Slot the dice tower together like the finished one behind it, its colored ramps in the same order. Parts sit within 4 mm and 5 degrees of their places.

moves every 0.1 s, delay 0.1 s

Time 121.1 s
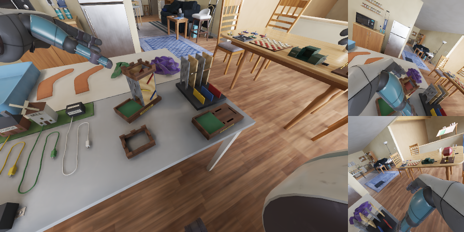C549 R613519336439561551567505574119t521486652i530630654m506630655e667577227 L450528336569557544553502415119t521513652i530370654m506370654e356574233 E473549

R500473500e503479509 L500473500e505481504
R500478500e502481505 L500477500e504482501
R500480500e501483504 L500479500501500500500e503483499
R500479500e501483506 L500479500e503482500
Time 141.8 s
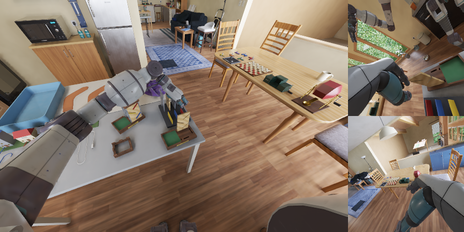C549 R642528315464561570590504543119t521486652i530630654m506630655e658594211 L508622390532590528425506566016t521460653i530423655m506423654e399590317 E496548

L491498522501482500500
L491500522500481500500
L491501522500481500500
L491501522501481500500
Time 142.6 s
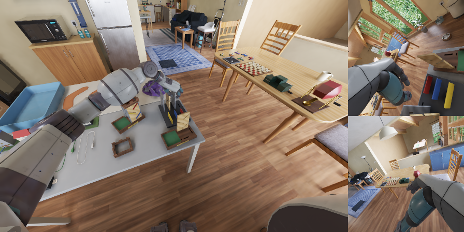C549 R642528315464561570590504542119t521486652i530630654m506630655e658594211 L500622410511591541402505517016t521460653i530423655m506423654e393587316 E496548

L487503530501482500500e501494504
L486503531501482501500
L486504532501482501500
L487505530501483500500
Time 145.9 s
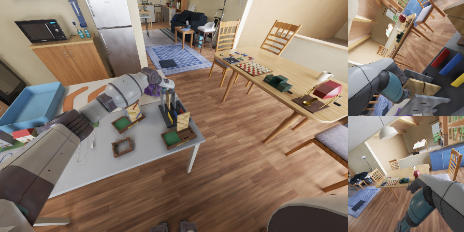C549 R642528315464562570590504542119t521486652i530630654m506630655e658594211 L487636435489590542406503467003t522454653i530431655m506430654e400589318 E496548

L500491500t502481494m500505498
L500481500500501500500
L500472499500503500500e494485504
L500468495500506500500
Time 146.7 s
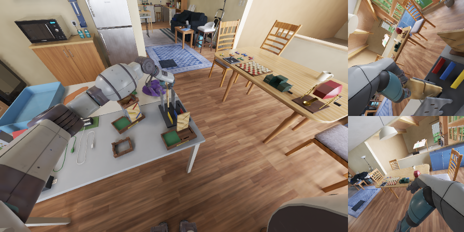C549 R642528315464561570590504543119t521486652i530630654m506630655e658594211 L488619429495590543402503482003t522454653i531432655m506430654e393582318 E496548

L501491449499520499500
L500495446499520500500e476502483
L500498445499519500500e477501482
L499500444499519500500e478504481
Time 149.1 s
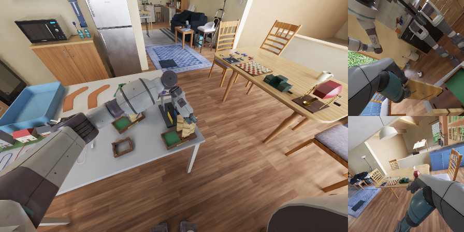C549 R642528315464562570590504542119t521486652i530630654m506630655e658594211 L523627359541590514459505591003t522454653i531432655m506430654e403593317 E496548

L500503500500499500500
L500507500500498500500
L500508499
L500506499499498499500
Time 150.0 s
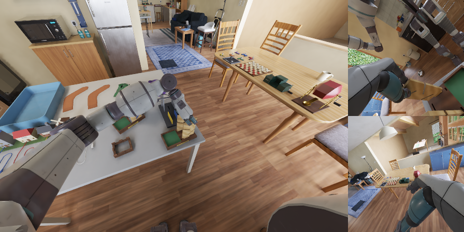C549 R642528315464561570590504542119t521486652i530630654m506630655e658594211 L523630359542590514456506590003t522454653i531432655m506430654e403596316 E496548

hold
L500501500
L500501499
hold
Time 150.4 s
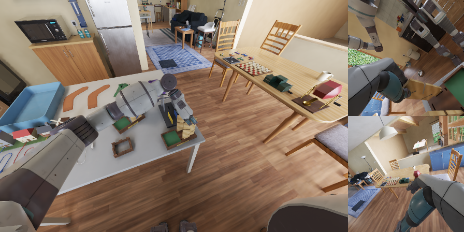C549 R642528315464562570590504542119t521486652i530630654m506630655e658594211 L523631359542590514456506590003t521454653i529432655m506430654e403596316 E496548

L500502500
L500504500
L500507500
L500509500
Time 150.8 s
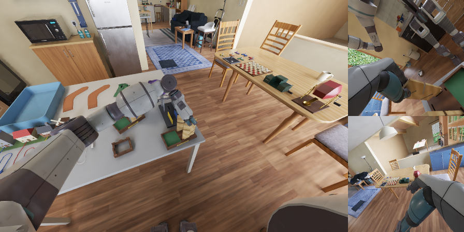C549 R642528315464562570590504542119t521486652i530630654m506630655e658594211 L523632359542590514456506590003t521454653i529432655m506430654e403596316 E496548

L500513501
L500516501
L500513502
Lt505481493i500513495
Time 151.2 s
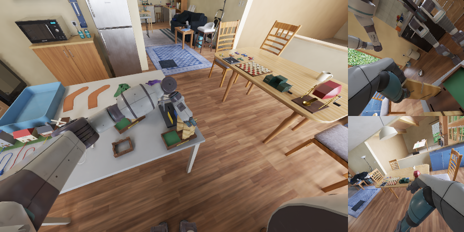C549 R642528315464562570590504542119t521486652i530630654m506630655e658594212 L523635359542590514456506590002t520454653i529432655m506430654e403598315 E496548

hold
hold
L500501500
L500498500e499495502
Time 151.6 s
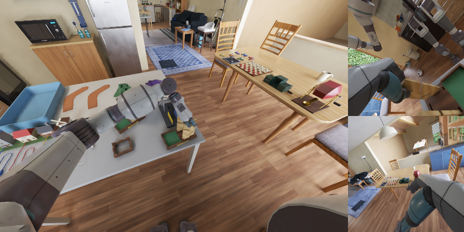C549 R642528315464562570590504542119t521486652i530630654m506630655e658594211 L523635359542590514456506590002t520454653i529432655m507430654e403598315 E496548

L500497501
L500497500502499500500
hold
L499499498502499500500
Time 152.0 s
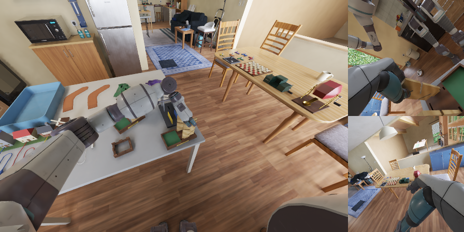C549 R642528315464562570590504542119t521486652i530630654m506630655e658594211 L523635359542590515456505590003t520454653i529432655m507430654e402597315 E496548

L499499499501499500500
Lt506481493m500505498
hold
hold
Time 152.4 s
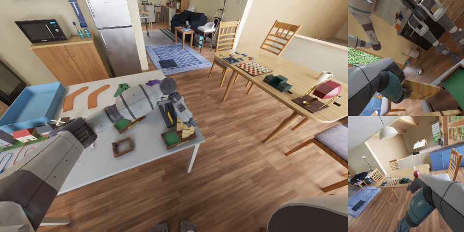C549 R642528315464561570590504542119t521486652i530630654m506630655e658594211 L523635359541589517455504589003t521454653i529432655m507430654e401597314 E496548

L500499500499501500500
L500499501498501500500
hold
hold
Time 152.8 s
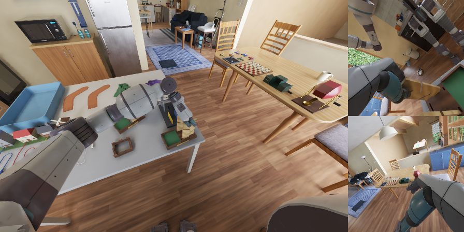C549 R642528315464561570590504542119t521486652i530630654m506630655e658594211 L523634359542590515456505589003t521454653i529432655m506430654e402597315 E496548

L500500500
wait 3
L501500500
hold
L501501500
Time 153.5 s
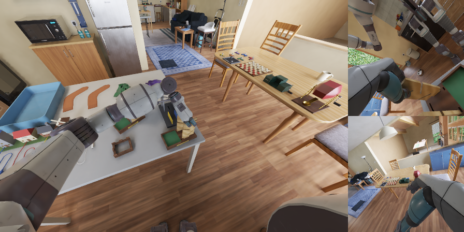C549 R642528315464562570590504542119t521486652i530630654m506630655e658594211 L523634359542590515456506589003t521454653i529432655m506430654e402597315 E496548

L500502500
L500504499
L500506499500500499500
L500509500
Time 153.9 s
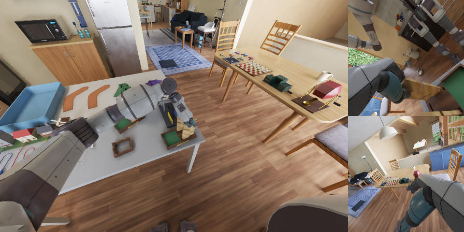C549 R642528315464562570590504542119t521486652i530630654m506630655e658594211 L523635359542590515456506589003t521454653i529432655m506430654e402597315 E496548

L499511500500501499500
L499511500
L499508500
hold
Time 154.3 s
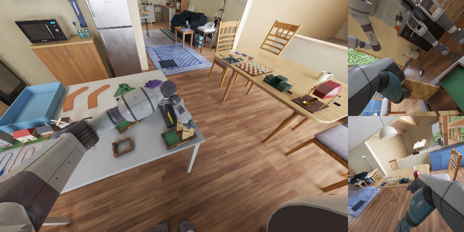C549 R642528315464562570590504542119t521486652i530630654m506630655e658594211 L523640359543589515457506590003t521454653i529432655m506430654e403599314 E496548

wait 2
Lt503490497i500507498m500503499
Lt501500500i500501500m500501500
Lt500501500i500499500m500499500
hold
Lt501500500i500499500m500498500
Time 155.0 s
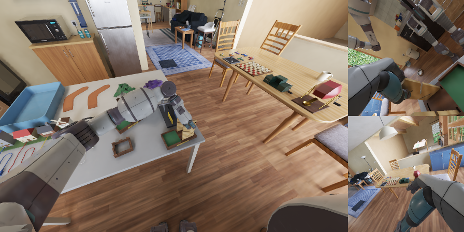C549 R642528315464562570590504542119t521486652i530630654m506630655e658594211 L523640359543589515457506590005t520456653i530431655m506430654e403600313 E496548

Lt500501500i500499500
Lt500504500i500495500m500495500
Lt501506500i500490500m500494500
Lt501504499i500493499m500496500
Lt501502500i500497500
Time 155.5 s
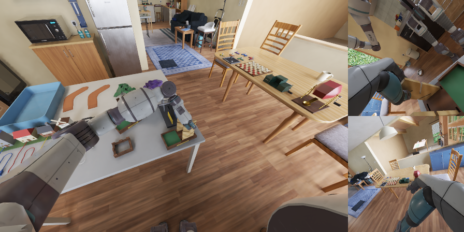C549 R642528315464561570590504542119t521486652i530630654m506630655e658594211 L523640359543589515457506590014t521460653i530426655m506425654e403600313 E496548

hold
Lm499499500
L500495500t500499500
L500486500
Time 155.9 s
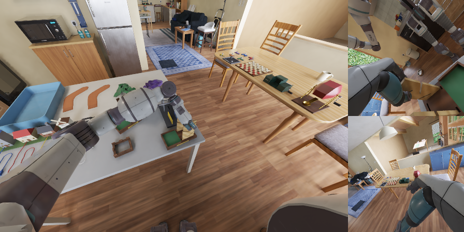C549 R642528315464562570590504542119t521486652i530630654m506630655e658594211 L523640359543589515457506590019t521462653i530423655m506423654e403600313 E496548

L500476500
L500470500e498486508
L499473502499498500500e497486507
L498480506498494501500
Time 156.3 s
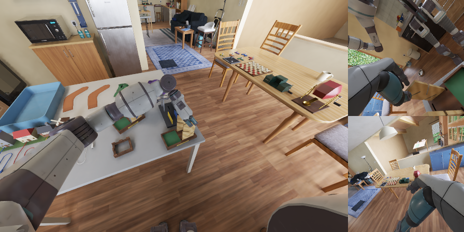C549 R642528315464561570590504543119t521486652i530630654m506630655e658594211 L523629359543589515456506590018t522461653i530423655m505422654e402596315 E496548

L496487511497489501500
L493489518496485501500
L491491523495483502500
L491493526495482502500
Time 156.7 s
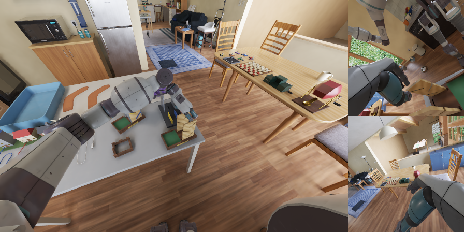C549 R642528315464562570590504543119t521486652i530630654m506630655e658594211 L521624364539591517444509582018t522461653i530423655m505422654e400593316 E496548

L491495526495481502500
L491497525495481502500
L490499525495481502500e492494500
L490501524496481502500e492494500
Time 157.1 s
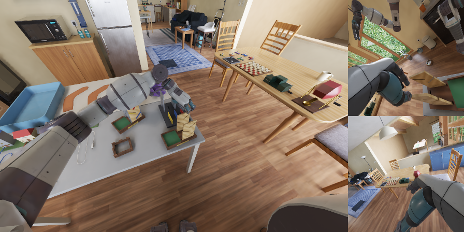C549 R642528315464561570590504542119t521486652i530630654m506630655e658594211 L517622376529594519421513560018t522461653i530423655m505422654e398591316 E496548

L491504524496481502500e494496499
L492507523496482502500e496498498
L492512521496482502500e496501497
L493518520496481502500e496503497
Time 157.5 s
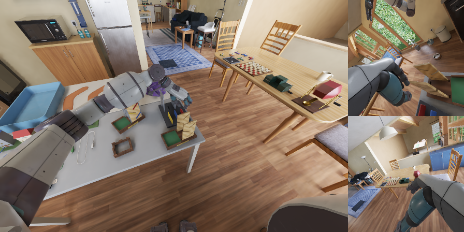C549 R642528315464561570590504542119t521486652i530630654m506630655e658594211 L512624386521596519407513535018t522461653i530423655m505422654e395588316 E496548

L493522519495481502500e498504496
L494525518496481502500e499506496
L495529517496482502500e501507496
L495535515496482502500
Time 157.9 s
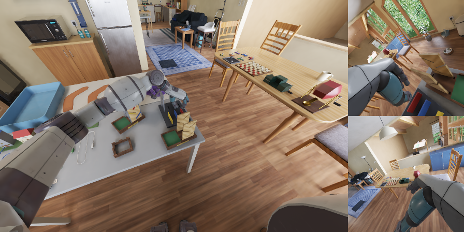C549 R642528315464561570590504542119t521486652i530630654m506630655e658594211 L510632394513598517401512510018t522461653i530423655m505422654e395590315 E496548

L496535516496482502500
L496536515496482502500
L497532514496484502500
L497526512497487502500
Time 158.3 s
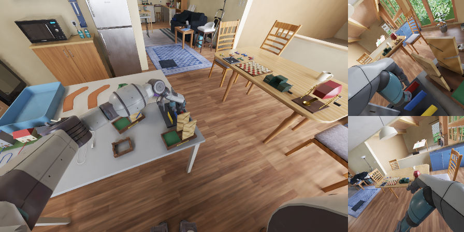C549 R642528315464562570590504542119t521486652i530630654m506630655e658594211 L507649401505599512402508480018t521461653i530423655m505422654e397594314 E496548

L497520509498490502500
L497515506499493501500
L498508504500496500500
hold
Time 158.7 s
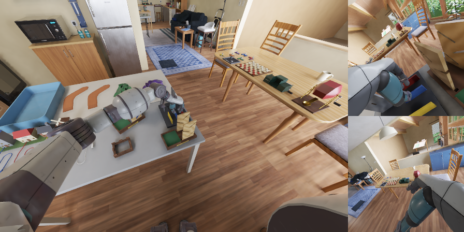C549 R642528315464562570590504542119t521486652i530630654m506630655e658594211 L505656405502600509406505466018t521461653i530423655m505422654e400597314 E496548

hold
hold
hold
L501508500500499501500
L501515500
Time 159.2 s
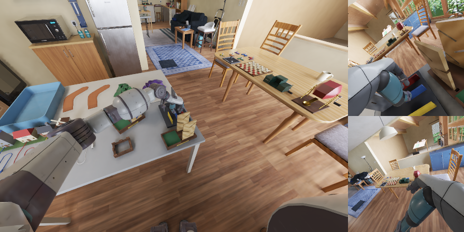C549 R642528315464562570590504542119t521486652i530630654m506630655e658594211 L505657405502600509406505466018t521461653i530423655m505422654e400597314 E496548

L501520499e503505499
L500519500
L499517500
L500513500
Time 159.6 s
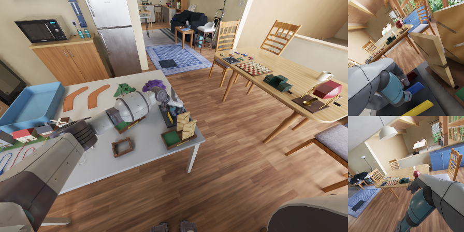C549 R642528315464562570590504542119t521486652i530630654m506630655e658594211 L506664405501600509406504465018t521461653i530423655m505422654e402599313 E496548

hold
L500501500
hold
hold
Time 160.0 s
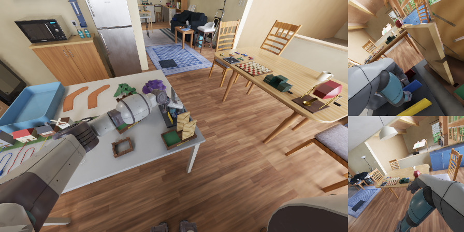C549 R642528315464561570590504542119t521486652i530630654m506630655e658594211 L506667405501600509406504465018t521461653i530423655m505422654e403601313 E496548

Lt500499500i500503500m500501500
Lt500495500i500506500m500505500
Li500506499
Lt500496500i500507499m500505500
Lt500496500i500506500m500505500
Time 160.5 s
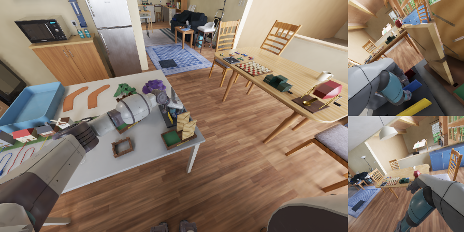C549 R642528315464562570590504542119t521486652i530630654m506630655e658594211 L506667404501600509406504465010t522458653i530428655m505426654e403601312 E496548

Lt500496500m500505500
Lt500496500i500505500m500505500
Lt500501500i500500499m500505500
Lt500496498i500504498m501501499
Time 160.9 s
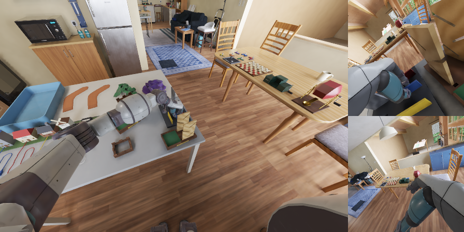C549 R642528315464561570590504542119t521486652i530630654m506630655e658594211 L506667405501600509406504465002t522455654i530432655m505432655e402601313 E496548

Lt501488496i500508497m501502498
Lt502480493i500512495m501503497
Li499513496m500505498
L500499500
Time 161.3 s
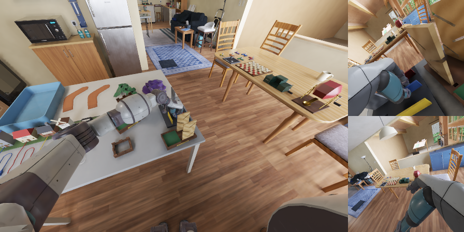C549 R642528315464562570590504542119t521486652i530630654m506630655e658594211 L506667404501600509406504465001t522454653i530433655m506432654e402601312 E496548

L500491500i499513495
L500483501
L501477501500500502500
L504476500498500505500
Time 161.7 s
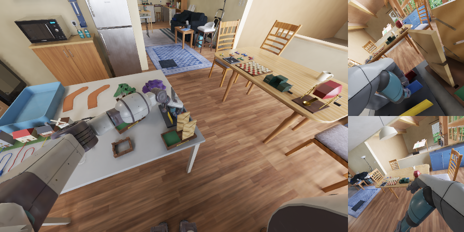C549 R642528315464561570590504542119t521486652i530630654m506630655e658594211 L506664405501600509406505465000t522454653i529434655m506433654e402599313 E496548

L515475501496499510500
L526475502494498514500
L536478501492498517500e548468534
L540481500492499518500e557467532
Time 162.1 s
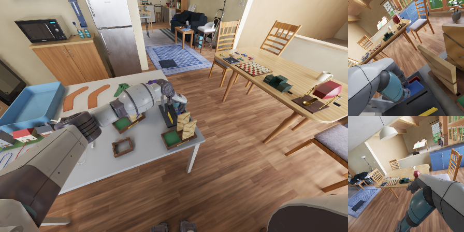C549 R642527315464562570590504542119t521486652i530630654m506630655e659594211 L511653405489599504407491464000t522454653i530434655m506433654e409591321 E496548

L540485497493499518500e562471527
L539490493493499518500e564476521
L536497488493498517500e564481515
L534501485493498517500e563485509
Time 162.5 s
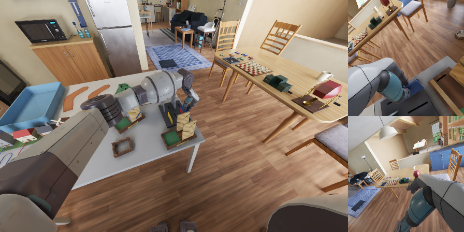C549 R642528315464562570590504542119t521486652i530630654m506630655e658594211 L526647403463593492414463465000t522454653i530434655m506433654e434579332 E496548

L531506480493499517500e561489504
L528512473493499517500
L523513470493499517500
L517511469494499516500
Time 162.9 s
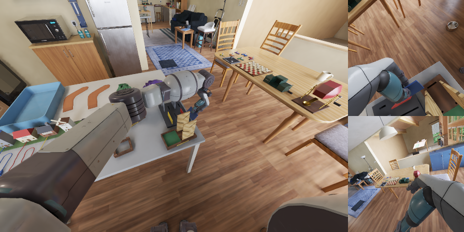C549 R642528315464562570590504542119t521486652i530630654m506630655e658594211 L538649394442579482427439468000t522454653i530434655m506433654e459575334 E496548

L511510472495499513500
L506508477496499510500
L503505483496499507500
L501503489497500505500
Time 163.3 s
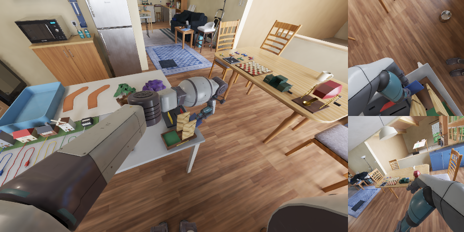C549 R642528315464562570590504542119t521486652i530630654m506630655e658594211 L542652383429566476440425472000t522454653i530434655m506433654e473576331 E496548

L501501495499500503500
hold
hold
hold
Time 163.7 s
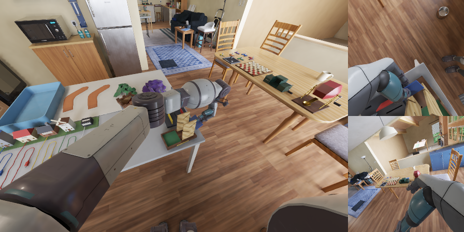C549 R642528315464562570590504542119t521486652i530630654m506630655e658594211 L543653379425560473445420474000t522454653i530434655m506433654e476577330 E496548

L497502498501499500500
L494504495502498500500
L492506495
L492506495
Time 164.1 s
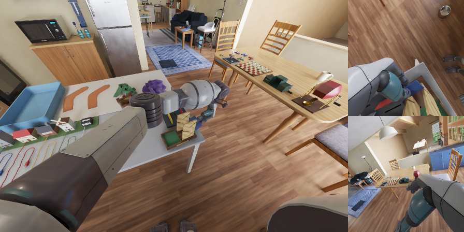C549 R642528315464561570590504543119t521486652i530630654m506630655e658594211 L541654378425561473446421472000t522454653i530434655m506433654e474578331 E496548

L492506495500499500500
L491507496e487502502
L489508495e486503502
L486510494e483506501
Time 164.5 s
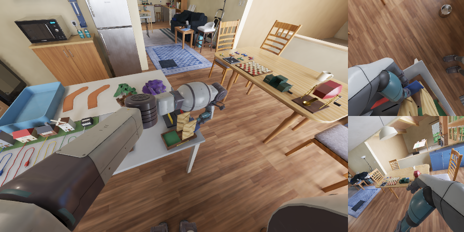C549 R642528315464561570590504543119t521486652i530630654m506630655e658594211 L538657376425561473446421471000t521454653i530434655m506433654e469579331 E496548

L485511493e482507500
L484512493e482507499
L485511494
L487510494
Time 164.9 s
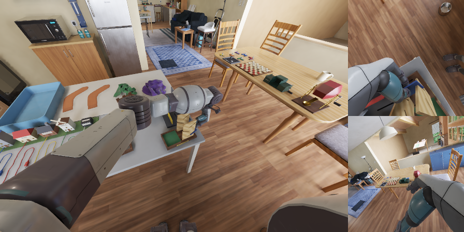C549 R642528315464561570590504543119t521486652i530630654m506630655e658594211 L532661373426561473446421471000t521453653i530434655m506432654e462581331 E496548

L489509495
L491507496
hold
L497503499
